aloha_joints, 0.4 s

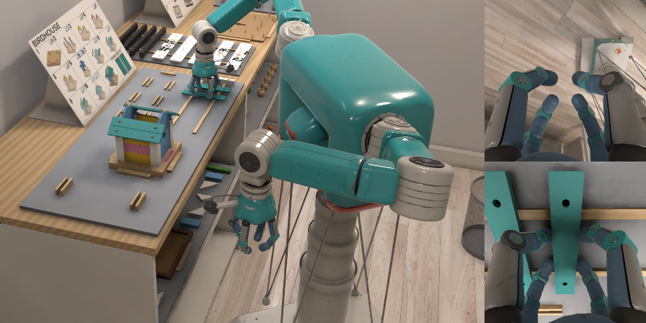R joints 92 125 -125 117 92 -56 -7, 225 -583 28, 0 0 -100, 98 20 0, 39, tips 0 -26 124, 27 0 124, 0 27 124, -27 0 124. L joints 105 91 -91 118 -70 86 0, 387 359 216, 0 0 -100, 70 -72 0, 26, tips 0 19 123, 20 0 123, 0 -20 123, -20 0 124. Torso joints 391. Base. Camera 743 1270 1083, -28 -78 -57, -95 31 4
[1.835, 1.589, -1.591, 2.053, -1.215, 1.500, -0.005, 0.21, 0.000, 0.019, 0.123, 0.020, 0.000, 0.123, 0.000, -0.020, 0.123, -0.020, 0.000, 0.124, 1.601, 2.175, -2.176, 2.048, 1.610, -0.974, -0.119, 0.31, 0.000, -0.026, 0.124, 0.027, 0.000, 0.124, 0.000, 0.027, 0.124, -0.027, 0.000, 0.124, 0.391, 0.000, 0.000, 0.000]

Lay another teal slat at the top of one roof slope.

[1.835, 1.589, -1.591, 2.053, -1.215, 1.500, -0.005, 0.21, 0.000, 0.019, 0.123, 0.020, 0.000, 0.123, 0.000, -0.021, 0.123, -0.020, 0.000, 0.123, 1.602, 2.181, -2.170, 2.050, 1.611, -0.982, -0.122, 0.17, 0.000, -0.014, 0.119, 0.010, 0.000, 0.117, 0.000, 0.011, 0.117, -0.011, 0.000, 0.117, 0.391, 0.000, 0.000, 0.000]
